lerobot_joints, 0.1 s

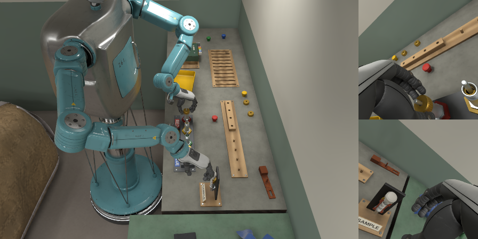R joints 87 67 -106 103 51 -44 55, 509 -360 202, 0 0 -100, 100 0 0, 42, tips 15 18 124, 24 75 126, 7 76 125. L joints 73 10 -116 105 -141 98 -36, 369 65 94, 0 -1 -100, -81 -59 1, 33, tips 16 -22 124, 24 -70 126, 6 -70 125. Torso joints 419. Base. Camera 619 -1015 1139, -18 68 -71, 97 25 -1
{"right_j1.pos": 87.4, "right_j2.pos": 67.3, "right_j3.pos": -106.0, "right_j4.pos": 102.7, "right_j5.pos": 51.1, "right_j6.pos": -43.5, "right_j7.pos": 55.4, "right_grip.pos": 44, "right_thumb_x.pos": 14.7, "right_thumb_y.pos": 18.4, "right_thumb_z.pos": 124.1, "right_index_x.pos": 24.1, "right_index_y.pos": 75.2, "right_index_z.pos": 125.5, "right_middle_x.pos": 6.6, "right_middle_y.pos": 75.7, "right_middle_z.pos": 124.9, "left_j1.pos": 73.3, "left_j2.pos": 10.3, "left_j3.pos": -116.5, "left_j4.pos": 105.4, "left_j5.pos": -141.0, "left_j6.pos": 97.7, "left_j7.pos": -35.7, "left_grip.pos": 34, "left_thumb_x.pos": 16.3, "left_thumb_y.pos": -22.1, "left_thumb_z.pos": 124.4, "left_index_x.pos": 23.7, "left_index_y.pos": -70.1, "left_index_z.pos": 125.8, "left_middle_x.pos": 5.8, "left_middle_y.pos": -69.9, "left_middle_z.pos": 125.4, "t1.pos": 418.9, "forward.pos": 0.0, "left.pos": 0.0, "turn_left.pos": 0.0}

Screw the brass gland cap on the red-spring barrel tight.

{"right_j1.pos": 87.2, "right_j2.pos": 67.3, "right_j3.pos": -106.0, "right_j4.pos": 102.5, "right_j5.pos": 51.1, "right_j6.pos": -43.4, "right_j7.pos": 55.4, "right_grip.pos": 44, "right_thumb_x.pos": 14.8, "right_thumb_y.pos": 18.4, "right_thumb_z.pos": 124.1, "right_index_x.pos": 24.1, "right_index_y.pos": 75.2, "right_index_z.pos": 125.5, "right_middle_x.pos": 6.6, "right_middle_y.pos": 75.6, "right_middle_z.pos": 125.0, "left_j1.pos": 68.7, "left_j2.pos": 5.2, "left_j3.pos": -108.6, "left_j4.pos": 92.9, "left_j5.pos": -128.8, "left_j6.pos": 107.3, "left_j7.pos": -19.4, "left_grip.pos": 34, "left_thumb_x.pos": 15.2, "left_thumb_y.pos": -23.2, "left_thumb_z.pos": 124.5, "left_index_x.pos": 23.7, "left_index_y.pos": -70.6, "left_index_z.pos": 125.8, "left_middle_x.pos": 5.8, "left_middle_y.pos": -69.5, "left_middle_z.pos": 125.3, "t1.pos": 419.6, "forward.pos": -0.1, "left.pos": 0.1, "turn_left.pos": 0.0}
